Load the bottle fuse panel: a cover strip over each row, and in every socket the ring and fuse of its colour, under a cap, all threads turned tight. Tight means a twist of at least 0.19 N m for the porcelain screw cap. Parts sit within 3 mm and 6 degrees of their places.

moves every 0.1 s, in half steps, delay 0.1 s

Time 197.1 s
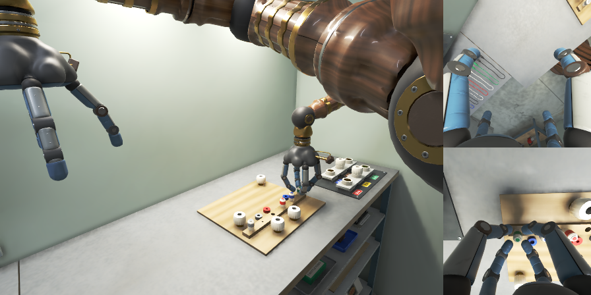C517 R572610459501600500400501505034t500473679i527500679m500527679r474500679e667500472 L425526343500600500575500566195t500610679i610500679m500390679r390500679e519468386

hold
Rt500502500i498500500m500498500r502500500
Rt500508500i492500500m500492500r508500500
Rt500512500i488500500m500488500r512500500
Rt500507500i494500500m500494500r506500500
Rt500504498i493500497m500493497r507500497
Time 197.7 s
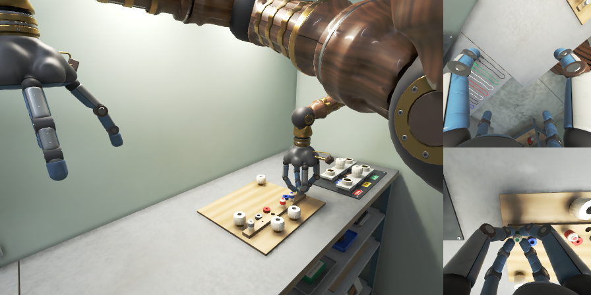C517 R572610459501600500400501505018t500482679i519500680m500519680r481500680e667500472 L425526343500600500575500566195t500610679i610500679m500390679r390500679e519468386

Rt500507495i488500493m500488493r512500493
Rt500511493i482500489m500482489r517500489
Rm500484490r516500490
Ri484501491r515500491
Ri484501491
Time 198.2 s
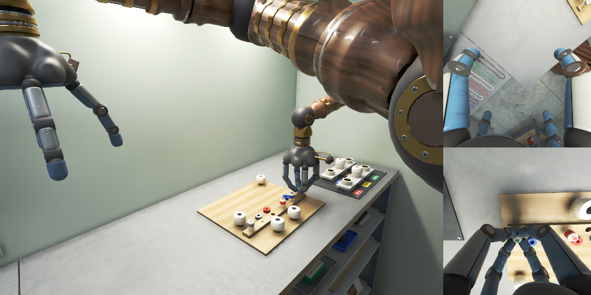C517 R572610459501600500400501505015t500483678i518499678m500518678r483500678e667500472 L425526343500600500575500566195t500610679i610500679m500390679r390500679e519468386

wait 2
R500488498
R500478498e500484500
R504464499e507476497
R511450504e518468493
R530442514e533460486
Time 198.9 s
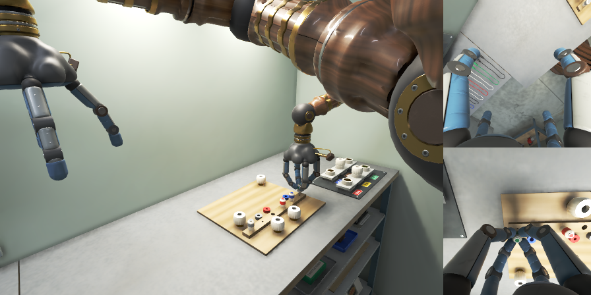C517 R572604460500600500400501505015t500483678i518499678m500518678r483500678e669495471 L425526343500600500575500566195t500610679i610500679m500390679r390500679e519468386

R550444524e555458478
R570450536e571466469
R587460547e583472461
R600476554e590480454
R605488557e587490451
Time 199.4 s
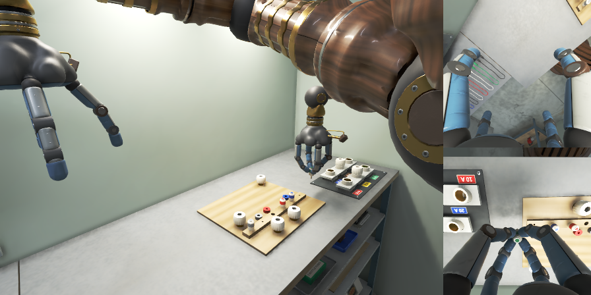C517 R591591470500600500400500505015t500483678i518499678m500518678r483500678e691485461 L426526343500600500575500566195t500610679i610500679m500390679r390500679e519468386

R607494557e583492449
R607498557e575496449
R607498557e562500453
R607498557e560502452
R609498558e551502455
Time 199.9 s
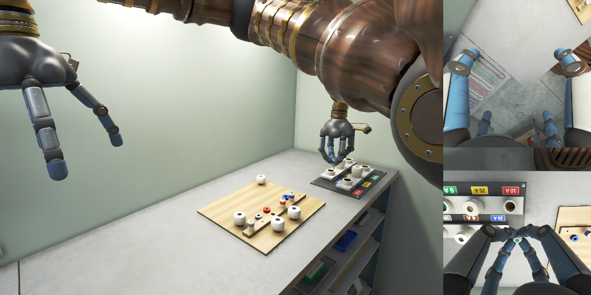C517 R621591486500600499400500505015t500483678i518499678m500518678r483500678e712484445 L425526343500600500575500566195t500610679i610500679m500390679r390500679e518468386

R609498556e545502458
R606496555e538502462
R602498554e530506469
R589502548e522516480
R576508541e517514485
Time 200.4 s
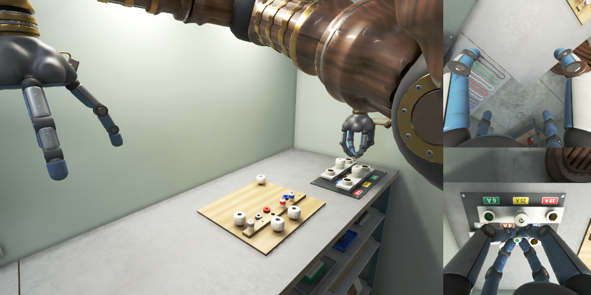C517 R650591502500600499400500505015t500483678i518499678m500518678r483500678e723486434 L425526343500600500575500566195t500610679i610500679m500390679r390500679e518468386

R561520532
R548528524
R532524516
R519516508
hold
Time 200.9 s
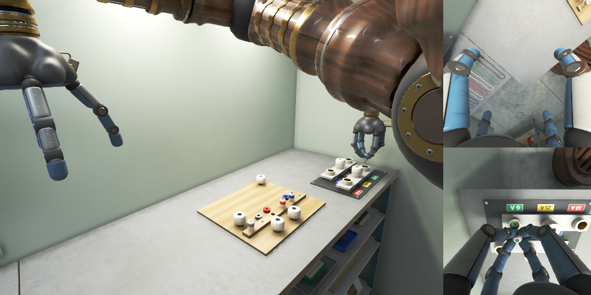C517 R664597510500600499400500505015t500483678i518499678m500518678r483500678e725491433 L425526343500600500575500566195t500610679i610500679m500390679r390500679e518468386

hold
R500496498
hold
hold
hold
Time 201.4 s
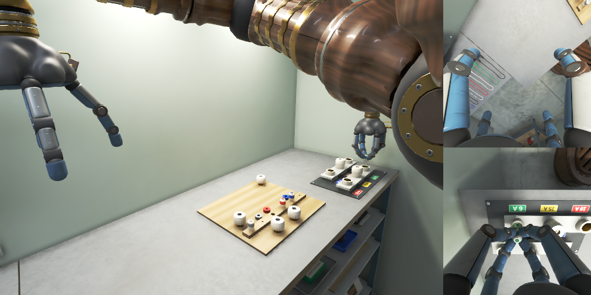C517 R665598510501600500400501505015t500483678i518499678m500518678r483500678e725491433 L425526343500600500575500566195t500610679i610500679m500390679r390500679e518468386

Ri483502490m499485492r514499492
hold
hold
R499508496
R499518496
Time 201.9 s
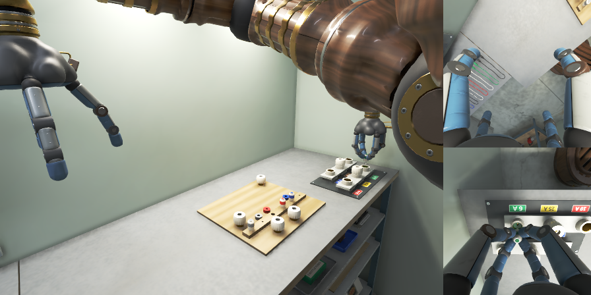C517 R665598510501600500400501505015t500483678i517500678m500518678r483500678e725491433 L425526343500600500575500566195t500610679i610500679m500390679r390500679e518468386

R499528496e497516507
R498530498e494518511
R500522498e497516507
R500512498e497512506
Re495506507
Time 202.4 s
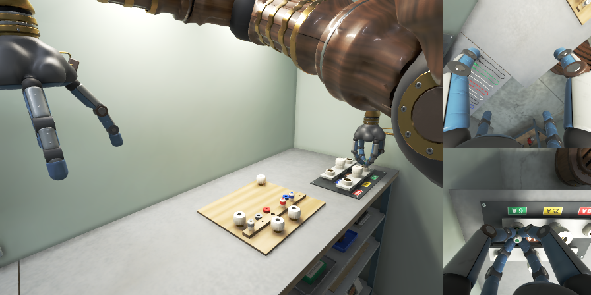C517 R665605510501600500400501506015t500483678i517500678m500518678r483500678e725495434 L425526343500600500575500566195t500610679i610500679m500390679r390500679e518468386

R499500496
hold
hold
R500502498
R500506498
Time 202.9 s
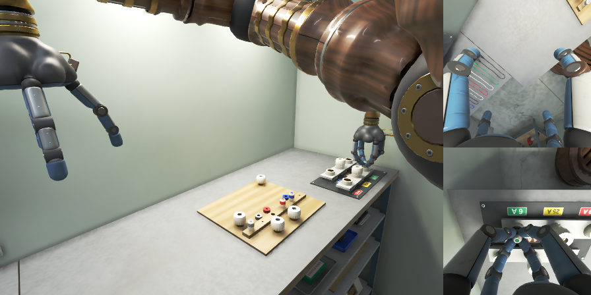C517 R664606510501600500400501506015t500483678i517500678m500518678r483500678e725495434 L425526343500600500575500566195t500610679i610500679m500390679r390500679e518468386

R498506498
R499504496t500507496i488500493m500488494r511500494
Rt500502499i496500498m500496498r504500498
Rt500499500i501500500m500501500r499500500
R500498498t500499500i501500500m500501500r499500500
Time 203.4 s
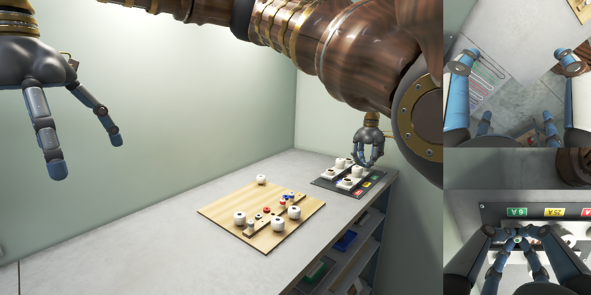C517 R664607509501600500400501505018t500481678i519500679m500519679r481500678e725496434 L425526343500600500575500566195t500610679i610500679m500390679r390500679e518468386

Rt500498500i501500500m500502500r498500500
Rt500498500i502500500m500502500r498500500
Rt500494500i506500500m500506500r494500500
Ri506500500m500508500r494500500
Rt500496500m500506500
Rt500498501
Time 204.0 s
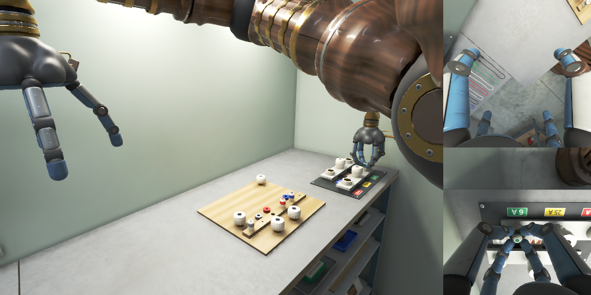C517 R664608510501600500400501506031t500475678i525500678m500525678r475500678e725496434 L425526343500600500575500566195t500610679i610500679m500390679r390500679e518468386

Rm500500501
Ri501500500
hold
Rr499500501
hold
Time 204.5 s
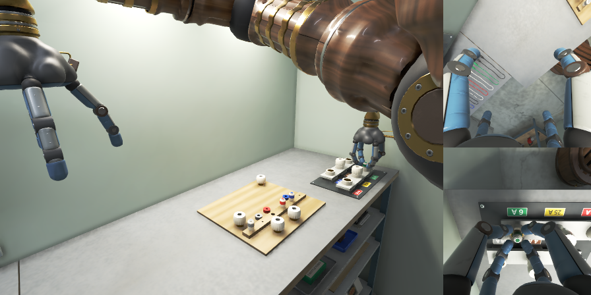C517 R664608510501600500400501505033t500474679i526500679m500527679r474500678e725496434 L425526343500600500575500566195t500610679i610500679m500390679r390500679e518468386

hold
R498496498
R498488498
R496478497t500497500i502500501m500502500r498500500
R483464495500496500500t500492500i508500501m500508500r493500500
